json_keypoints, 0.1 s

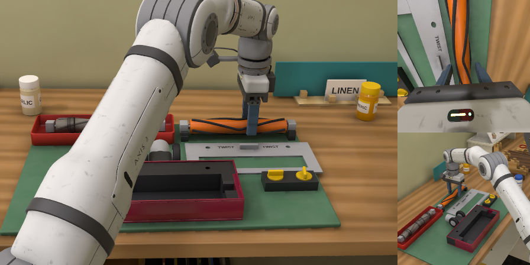R 758 -85 44, 0 0 -100, 93 37 0, 54. Base. Camera -309 -279 587, 85 24 -47, 29 -96 3
{"arm": {"points": [757.1, -84.3, 164.0, 723.3, -98.5, 43.9, 792.1, -71.0, 44.1]}, "base": [0.0, 0.0, 0.000]}

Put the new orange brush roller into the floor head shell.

{"arm": {"points": [756.9, -84.5, 157.9, 723.3, -98.6, 37.6, 792.6, -71.0, 38.2]}, "base": [0.2, 0.0, 0.000]}
